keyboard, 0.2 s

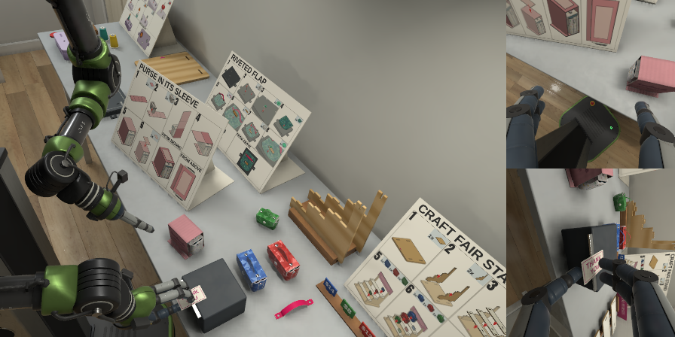R -87 782 390, 70 57 43, 49 -82 30, 23, tips 0 -20 146, 12 20 146, -12 19 147. L -252 754 607, 20 84 50, 82 13 -55, 126, tips 0 75 146, 12 -74 147, -12 -74 147. Base. Camera 1725, 6 69 73, 100 -9 0

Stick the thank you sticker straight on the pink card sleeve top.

R> x9 thumb 0 5 0 index 0 -3 0 middle 0 -4 0
